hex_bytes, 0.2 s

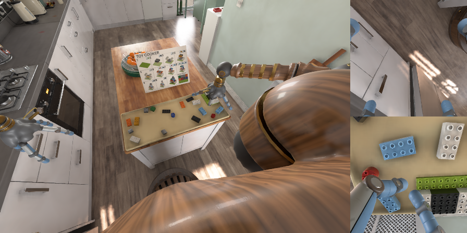R 266 688 549, 0 100 0, 46 0 89, 10, tips 0 -15 179, 142 0 161, 0 15 179, -144 0 159. L -683 604 217, 0 100 0, 91 0 42, 195, tips 0 110 179, 110 0 179, 0 -110 179, -110 0 179. Camera 767, 0 85 53, 100 0 0

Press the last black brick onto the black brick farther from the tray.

8A75F882B7F37F7866E858007D380080C8007FC8008307FF800800800800800800800800800000800800800800800800800800800800800800
